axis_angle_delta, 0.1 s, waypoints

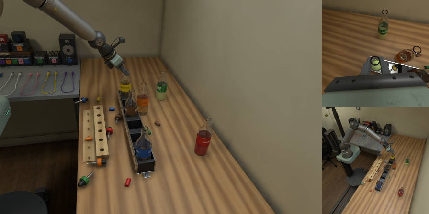R 668 219 182, 58 20 -79, 33 -94 0, 25. Base. Camera 516 -839 655, 27 80 -53, 96 -27 9

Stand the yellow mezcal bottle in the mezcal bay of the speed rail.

position: -0.1 0.0 -1.6; gripper: 0.0
base: 0.0 0.0 0.0
